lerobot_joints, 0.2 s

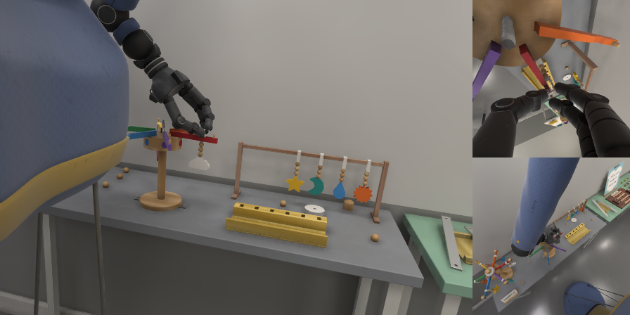R joints 120 -10 -141 110 -73 18 -145, 661 -105 235, 11 -66 -74, 89 -27 37, 4, tips 0 -16 176, 15 14 178, -15 6 176. Torso joints 774. Base. Camera -210 -390 404, 94 20 -26, 23 -97 9
{"j1.pos": 120.4, "j2.pos": -9.9, "j3.pos": -140.8, "j4.pos": 110.1, "j5.pos": -72.9, "j6.pos": 17.9, "j7.pos": -145.3, "grip.pos": 2, "thumb_x.pos": 0.0, "thumb_y.pos": -15.9, "thumb_z.pos": 176.0, "index_x.pos": 15.2, "index_y.pos": 14.3, "index_z.pos": 178.0, "middle_x.pos": -15.2, "middle_y.pos": 6.3, "middle_z.pos": 176.0, "t1.pos": 774.2, "forward.pos": 0.0, "left.pos": 0.0, "turn_left.pos": 0.0}

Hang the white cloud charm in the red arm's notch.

{"j1.pos": 120.0, "j2.pos": -10.0, "j3.pos": -140.6, "j4.pos": 110.5, "j5.pos": -72.9, "j6.pos": 17.6, "j7.pos": -144.5, "grip.pos": 0, "thumb_x.pos": 0.0, "thumb_y.pos": -10.6, "thumb_z.pos": 173.9, "index_x.pos": 15.2, "index_y.pos": 5.6, "index_z.pos": 174.5, "middle_x.pos": -15.2, "middle_y.pos": 6.0, "middle_z.pos": 175.9, "t1.pos": 774.2, "forward.pos": 0.0, "left.pos": 0.0, "turn_left.pos": 0.0}
